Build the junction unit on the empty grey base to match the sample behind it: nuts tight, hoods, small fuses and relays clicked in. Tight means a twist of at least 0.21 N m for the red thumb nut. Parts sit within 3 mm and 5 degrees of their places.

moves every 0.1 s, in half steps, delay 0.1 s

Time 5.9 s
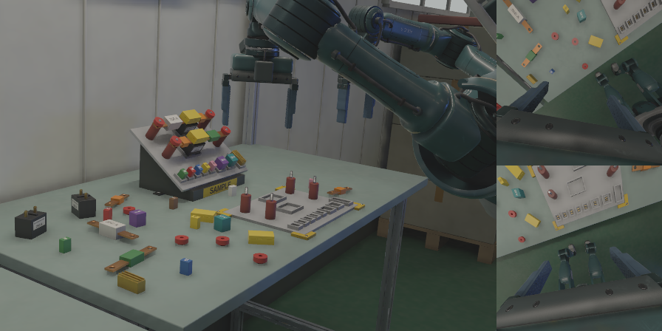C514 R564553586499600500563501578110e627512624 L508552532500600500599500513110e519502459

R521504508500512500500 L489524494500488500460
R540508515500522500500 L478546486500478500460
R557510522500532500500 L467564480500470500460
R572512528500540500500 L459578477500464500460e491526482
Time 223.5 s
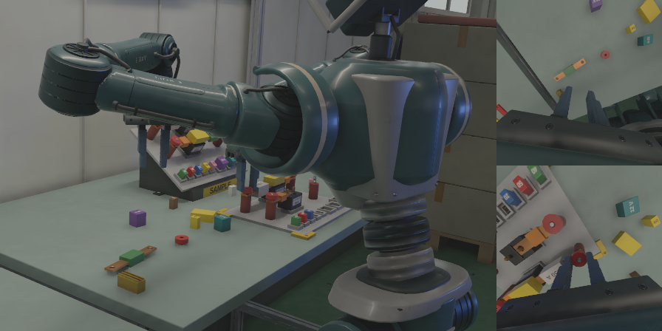C514 R506605609499600498418498442027e573527635 L459574529500600499595500530028e443527457

hold
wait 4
R500502500500522500500
R500502500500538498500e494492497
R500502498500530498500
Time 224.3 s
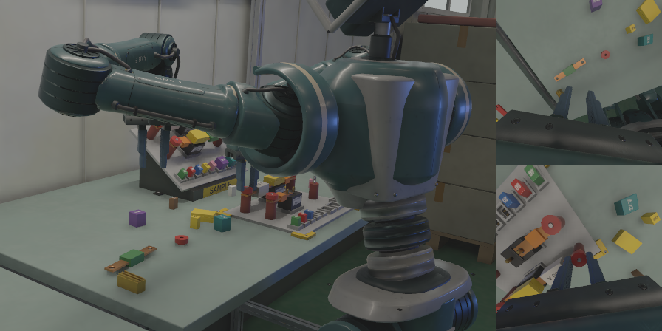C514 R506605609499600498415498447027e573527635 L459574529500600499595500530028e443527457

hold
hold
hold
R500502498498502500513
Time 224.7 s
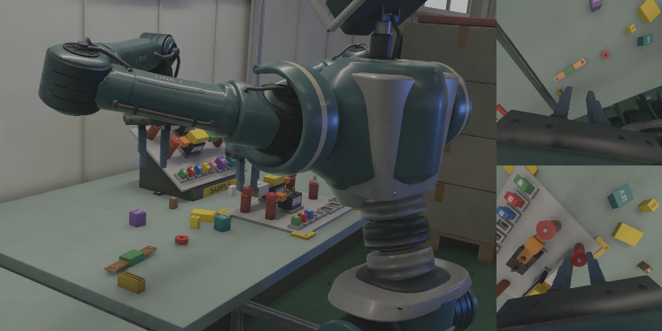C514 R506605609499600499409499457027e573525634 L459574529500600499595500530028e443526457

hold
hold
R498498502500502500500
R498492500
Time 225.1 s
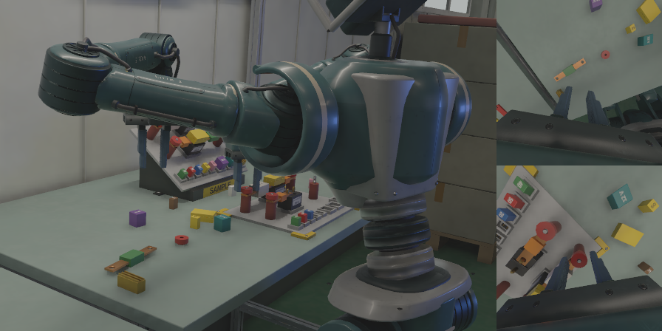C514 R506605609499600498409499458040e573526634 L459574529500600499595500530028e443526457

R498484498
R497474483
R492468464
R483472441500496500506
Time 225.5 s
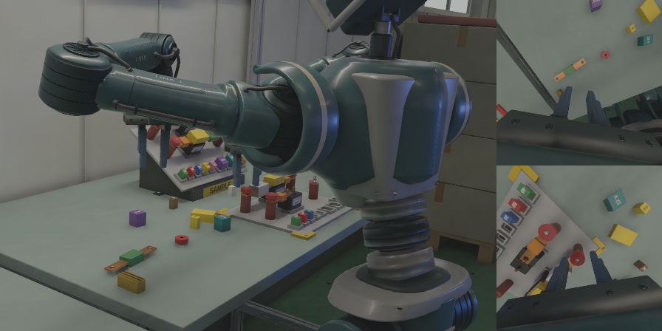C514 R505600605499600498409498459040e572523633 L459574529500600499595500530028e443526457

R476480423500492500500
R471500418500482500500
R465526419500468500500
R463546429500462500500
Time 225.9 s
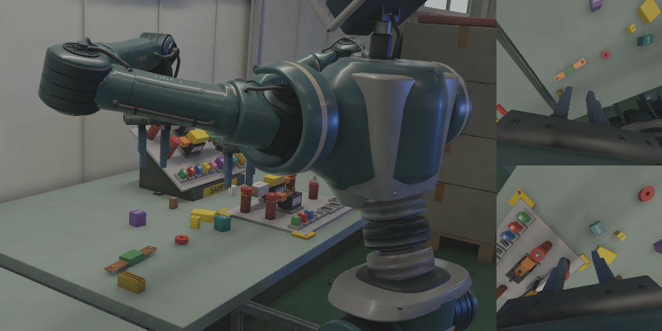C514 R499600588500600498416499446046e559523627 L459574529500600499595500530028e443526457

R467550442500464500500
R476544460500472500500
R487536480500486500500
R495524493
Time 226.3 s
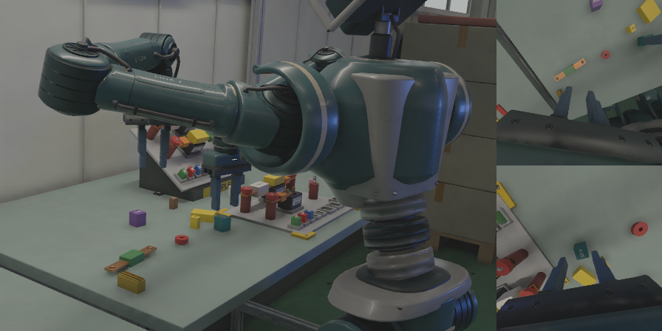C514 R494609580501600499428500431046e551528623 L459574529500600499595500530028e443526457

R498510498500498502500e498496498
Re500490498
hold
hold
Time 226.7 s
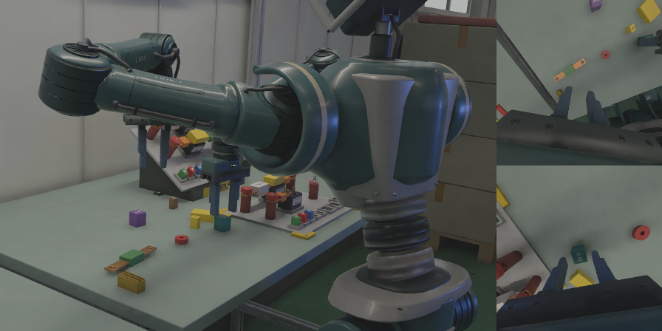C514 R493611579500600499429499430046e549529621 L459574529500600499595500530028e443527457

hold
R500506502
R500512502
R500522500502500500500
R500530500502498500500
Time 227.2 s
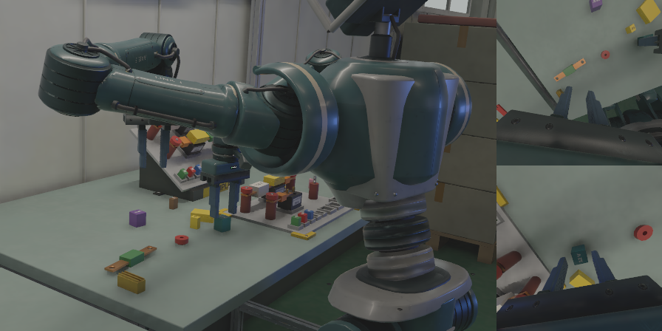C514 R493614579500600499428499430046e549530621 L459574529500600499595500530028e443527457

R500526500
R500518500
hold
hold
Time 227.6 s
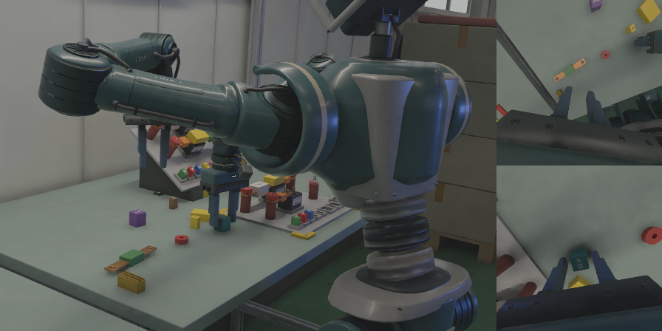C514 R493618579500600500429500429046e548533621 L459574529500600499595500530028e443527457

R500500500500500500460
R500500500500500500460
R500500500500500500460
R500500500500500500467
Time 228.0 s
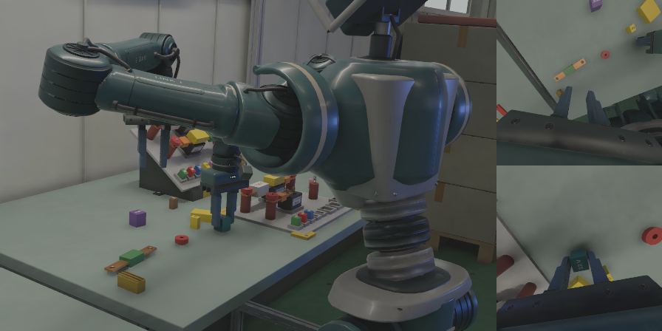C514 R493618579500600500429500429028e548533621 L459574529500600499595500530028e443527457

hold
hold
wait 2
R502488500
R508472499500498500500
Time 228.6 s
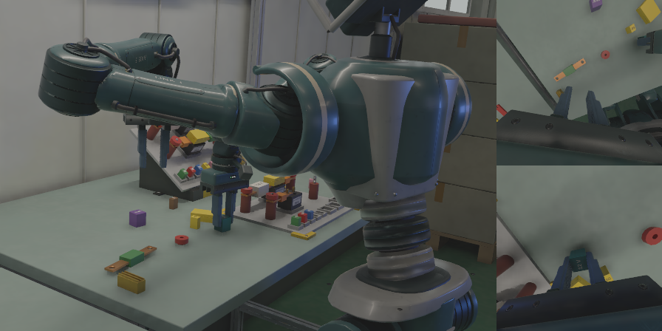C514 R493618579500600500429500429027e548533621 L459574529500600499595500530028e443527457

R526454500500490500500
R549440500502480500500
R569430499500472500500
R581430501500466498500
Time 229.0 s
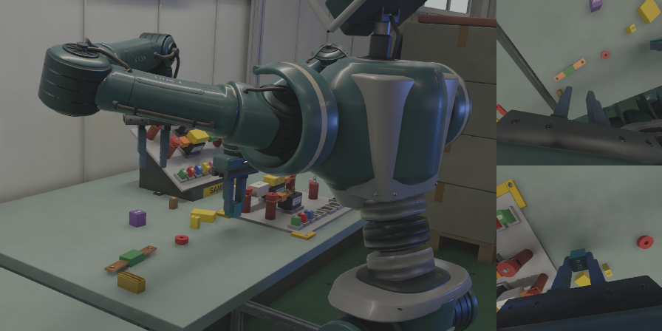C514 R503605579499600500439500421027e556524625 L459574529501600499595500530028e443527457

R589438513500460498500
R593450527500452498500
R592472545498442500500
R589494563500438498500
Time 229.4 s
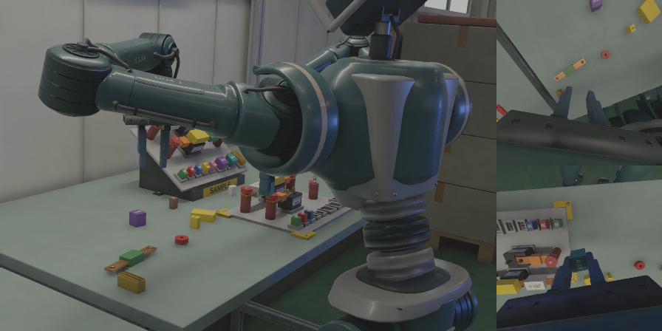C514 R522594584499600500470500404027e575518633 L459574529501600499595500530028e443527457

R583512574500436498500
R576522579500436498500e620526524
R574528583500436498500e623526514
R572526583500436500500e618528499
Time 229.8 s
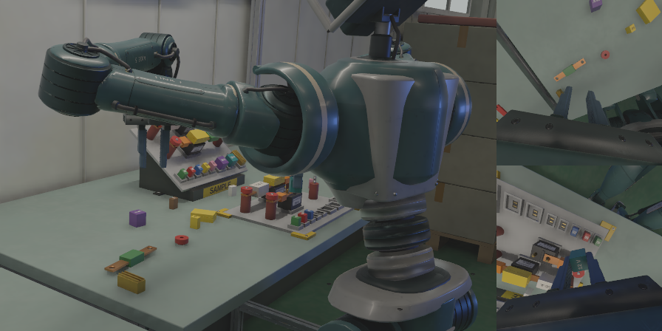C514 R539598601499600500517500401027e601524638 L459574529501600499595500530028e443527457

R574526583500434500500
R572526581502434500500
R572528581502436498500
R570528580502436498500
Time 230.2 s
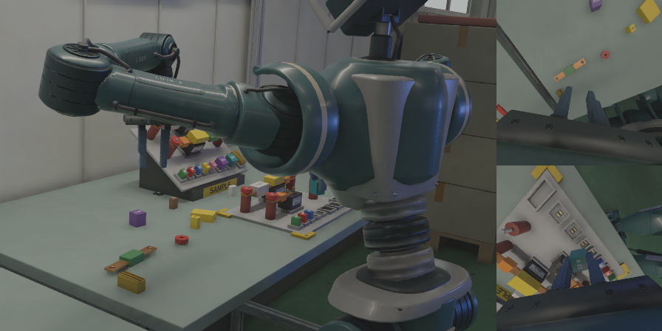C514 R553603616499600500556500417027e621529636 L459574529501600499595500530028e443527457

R559526571500446498500
R548524556500456500500
R529526533500472500500
R514524514502486500500
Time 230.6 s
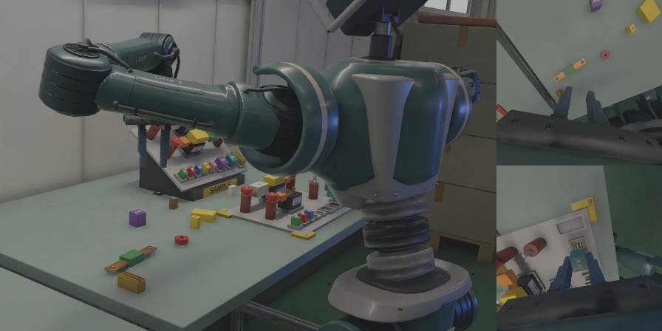C514 R565609629499600499582501442027e637536629 L459574529501600499595500530028e443527457

R503514505
hold
hold
R500500500
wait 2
R498502498
R499506496498500498500
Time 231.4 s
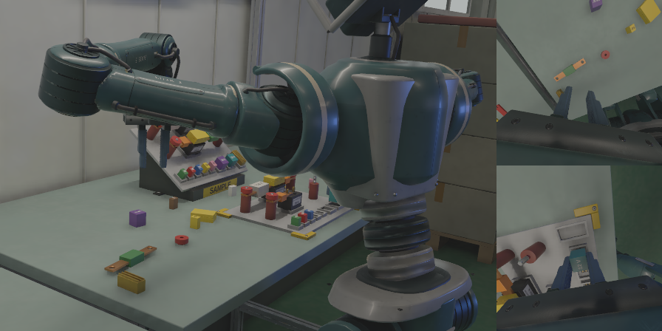C514 R566612630499600500584501445027e638537629 L459574529500600499595500530028e443527457

R499510496
R498512498
R500510500
R500510500
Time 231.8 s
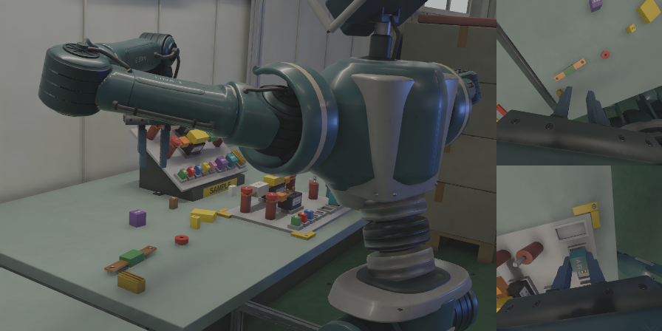C514 R565614630500600500584500445027e637537630 L459574529500600499595500530028e443527457

R500512500
R500514500
R500516498
R500518498
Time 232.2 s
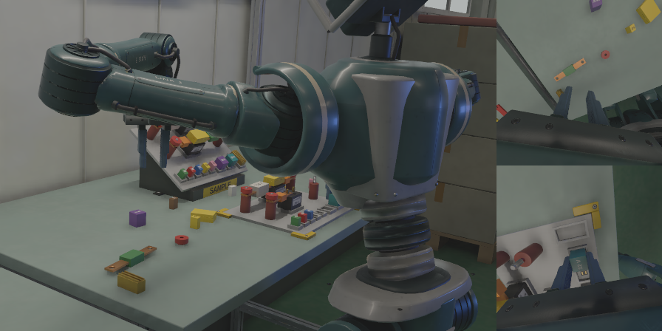C514 R566615630500600500584500445027e637537630 L460574529500600499595500530028e443527457

R500520498
R498522498
hold
R500512498
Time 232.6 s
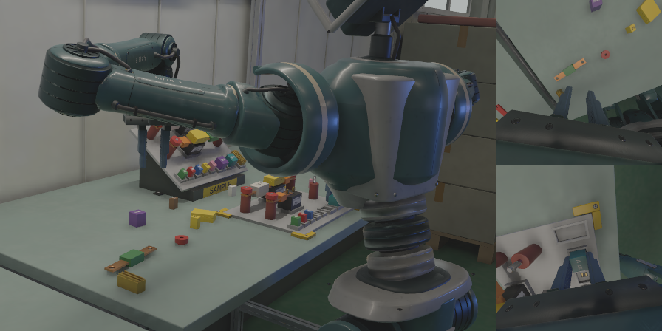C514 R566616630500600500584500445027e636538630 L460574529500600499595500530028e443527457

R500508498
R500502498
R498500500
hold
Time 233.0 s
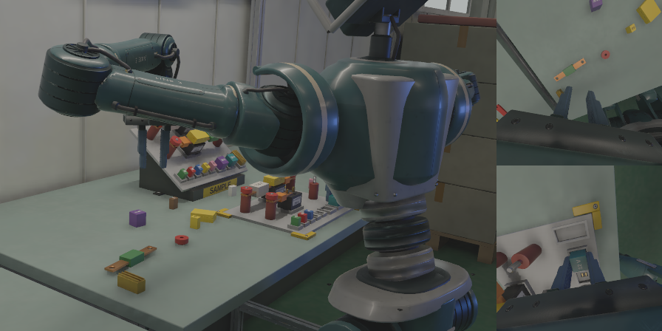C514 R566616630500600500584500445027e637538630 L459574529500600499595500530028e443527457

hold
R498500498500500500510
R498500498500500500509
R500500500
hold
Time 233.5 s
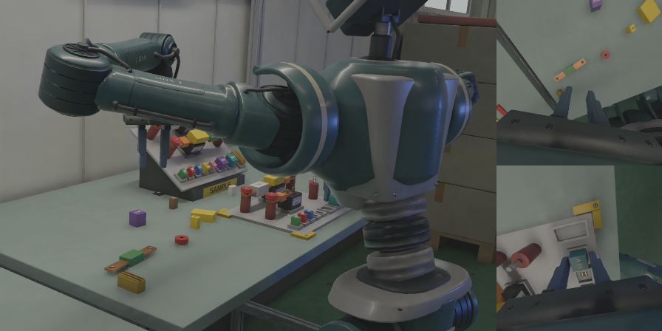C514 R565616630500600500584500445036e636538630 L459574529500600499595500530028e443527457

hold
R500492500
R500480500
R500460500
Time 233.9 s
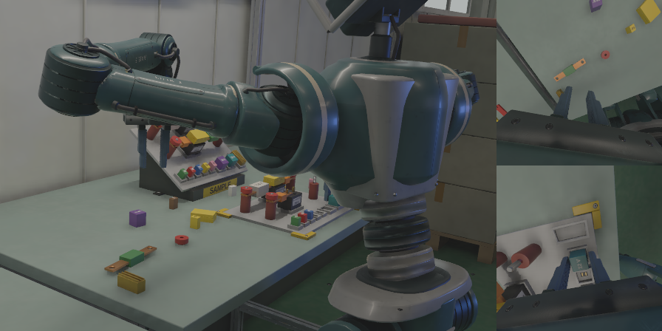C514 R565615630500600500584500445036e637538630 L459574529500600499595500530028e443527457

R500442502
R500432500
R500430500
R500446500
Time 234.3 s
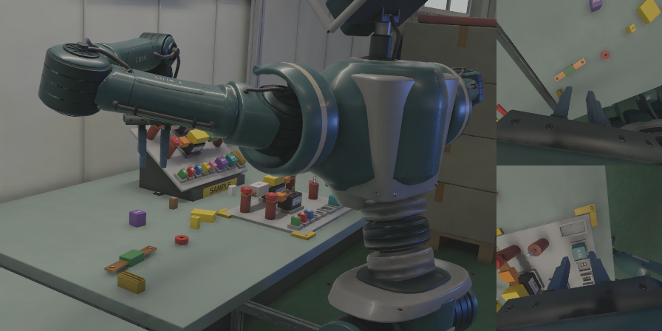C514 R565602630500600500584500445036e640536628 L459574529500600499595500530028e443527457

R500466500
R500484500
hold
hold
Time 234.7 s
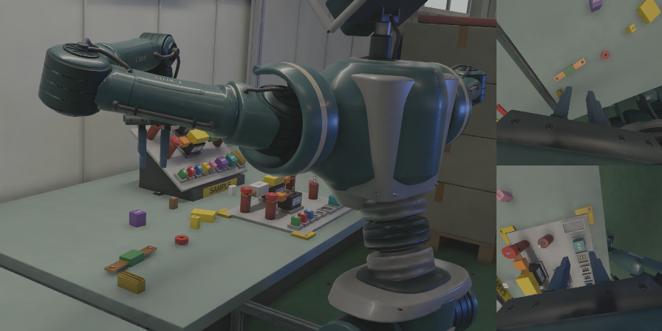C514 R565595630500600500584500445036e640535628 L459574529500600499595500530028e443527457

hold
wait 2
B500497502
B500494505
B500490508
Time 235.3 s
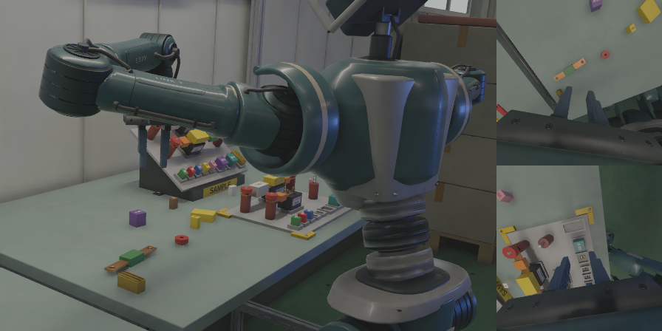C514 R565595630500600500584500446036e640535629 L460574529501600499595500531028e444527457

B500486511
B500483514
B500480516
B500476519
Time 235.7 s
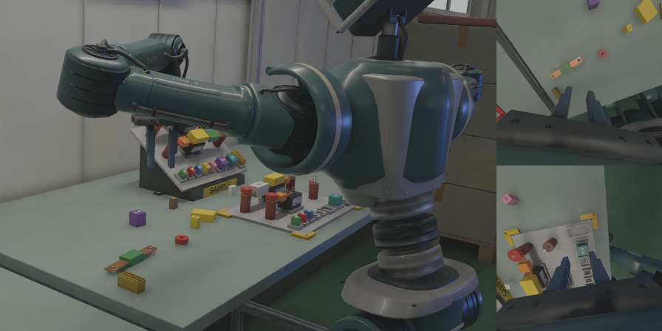C514 R566595635500600500586500449036e641535637 L465574530501600499594500535028e451527457

B500473521
B501471523
B501469525
B501466527
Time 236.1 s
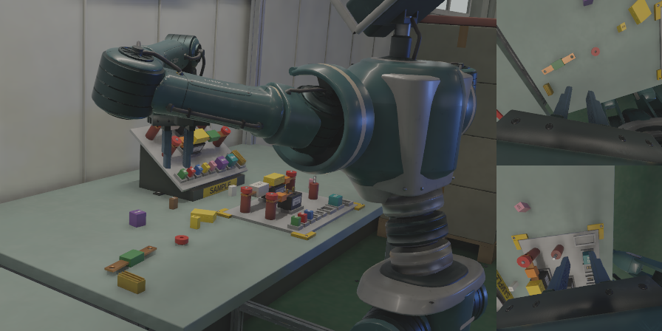C514 R567595644500600500589500455036e641535650 L473574532501600499591500541028e464527458

B500465529
B500463530
B501462530
B501461531
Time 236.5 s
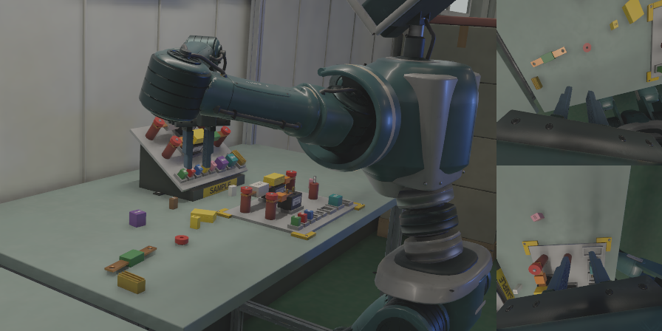C514 R567595653500600500593500462036e640535663 L482574534501600500588500548028e477527460

R500500502 B501461531
B501461532
B501461532
B501462531
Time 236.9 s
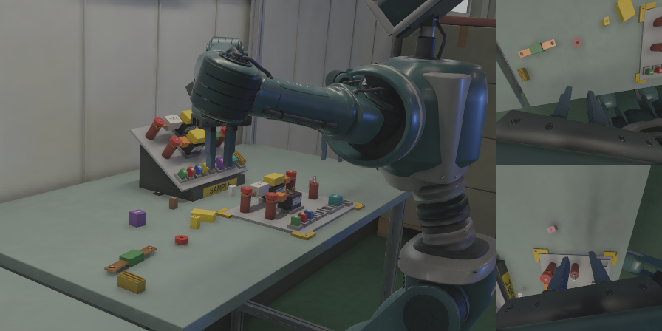C514 R565595666500600500596500472036e637535686 L493574538501600500582500557028e498527465

B501463530
B500464529
B500465527
B500467526
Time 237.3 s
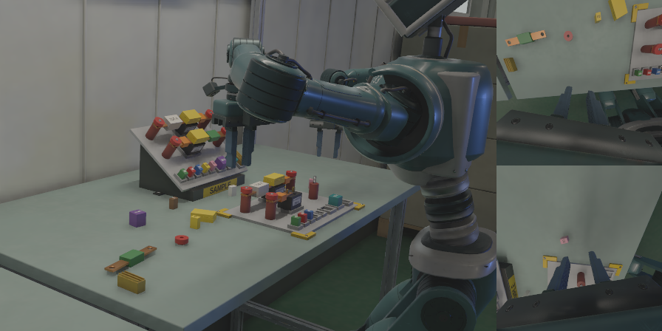C514 R563595675500600500598500480036e634535698 L502574543501600500577500563028e511527469

B501470524
B501472523
B500475520
B500478518
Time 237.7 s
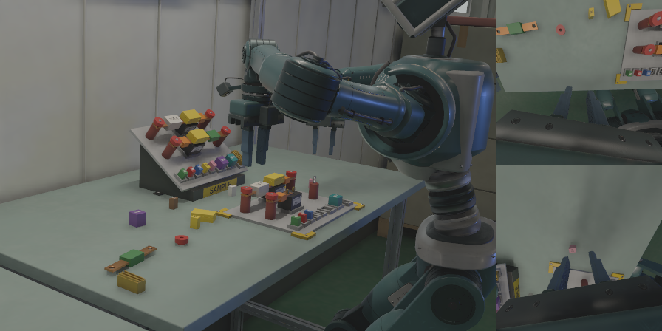C514 R561595685500600500599500488036e629535715 L510574548501600500572500569028e526527476

B500481515
B500484513
B500487510
B500491507
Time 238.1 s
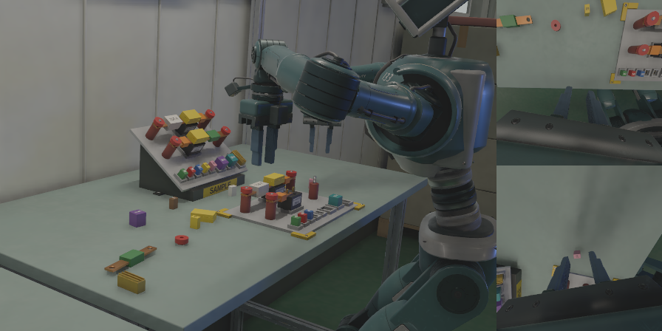C514 R559595689500600500600500492036e626535722 L514574550501600500570500572028e533527479

B500495504
hold
hold
hold
